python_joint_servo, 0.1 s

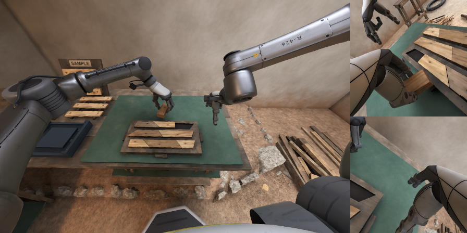R joints 123 74 -125 130 -117 57 -80, 509 -250 134, 1 0 -100, 98 -19 1, 104, tips 9 -10 133, 26 112 135, 7 112 135, -11 43 71. L joints 82 34 -69 84 117 -70 -57, 627 -28 89, 1 0 -100, 45 89 1, 34, tips 14 -25 134, 25 -75 135, 7 -75 135, -11 -47 60. Torso joints 643. Base. Head -9 45. Camera 136 -14 524, 69 -11 -71, -16 -99 0
right.servo_j([2.151, 1.287, -2.173, 2.275, -2.039, 0.991, -1.399])
right.gripper.move(0.104)
right.move_thumb(0.009, -0.010, 0.133)
right.move_index(0.026, 0.112, 0.135)
right.move_middle(0.007, 0.112, 0.135)
right.move_ring(-0.011, 0.043, 0.071)
left.servo_j([1.433, 0.596, -1.196, 1.462, 2.042, -1.223, -0.986])
left.gripper.move(0.034)
left.move_thumb(0.014, -0.025, 0.134)
left.move_index(0.025, -0.075, 0.135)
left.move_middle(0.007, -0.075, 0.135)
left.move_ring(-0.011, -0.047, 0.060)
torso.move(0.643)
base.move(0.000, 0.000, 0.000)
head.move(-0.161, 0.791)

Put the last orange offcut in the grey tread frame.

right.servo_j([2.138, 1.389, -2.155, 2.280, -2.024, 1.004, -1.506])
right.move_thumb(0.008, -0.010, 0.133)
right.move_middle(0.007, 0.113, 0.135)
right.move_ring(-0.011, 0.044, 0.070)
left.servo_j([1.457, 0.468, -1.166, 1.349, 2.102, -1.430, -1.250])
left.gripper.move(0.019)
left.move_thumb(0.016, -0.061, 0.121)
left.move_index(0.023, -0.058, 0.130)
left.move_middle(0.006, -0.055, 0.127)
